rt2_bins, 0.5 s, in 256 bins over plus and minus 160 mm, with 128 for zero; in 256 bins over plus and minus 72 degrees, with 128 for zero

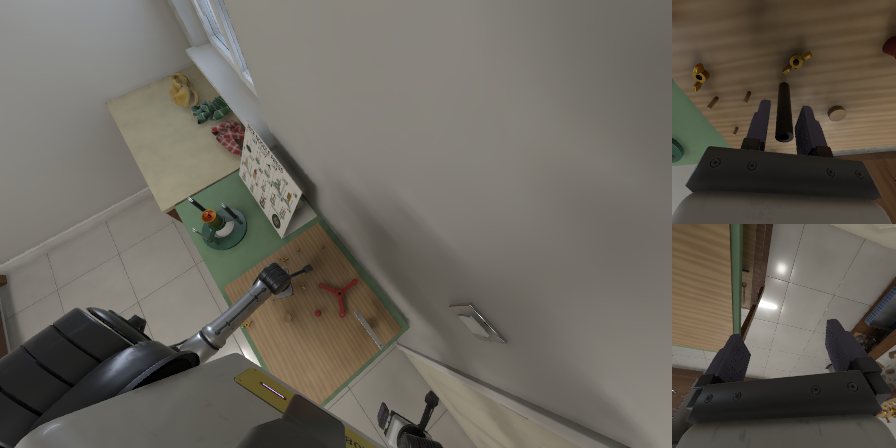R 50 -250 203, 0 0 -100, 0 -100 0, 94. L 216 238 90, -1 0 -100, -72 -69 0, 33. Base. Head 27 68. Camera 211 26 960, 33 17 -93, 46 -89 0

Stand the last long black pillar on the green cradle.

0 128 128 128 128 128 128 0 128 128 128 128 128 128 230 128 128 128 128 128
